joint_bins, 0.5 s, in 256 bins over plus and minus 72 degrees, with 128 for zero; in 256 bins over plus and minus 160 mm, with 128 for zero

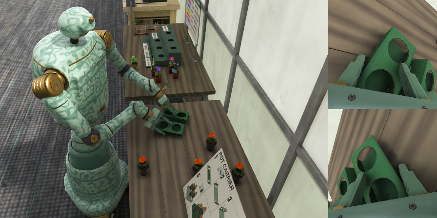R joints 30 0 -61 88 6 -79 -58, 494 75 840, 74 19 -65, -29 -78 -56, 60. L joints 11 31 -29 114 24 -74 -88, 494 224 844, 72 -4 -70, 34 -85 39, 63. Torso joints 353. Base. Camera 831 -1030 1919, -24 74 -63, 95 31 1

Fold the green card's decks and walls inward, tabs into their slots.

128 128 128 128 128 128 128 139 128 128 127 126 127 130 128 146 128 128 128 128
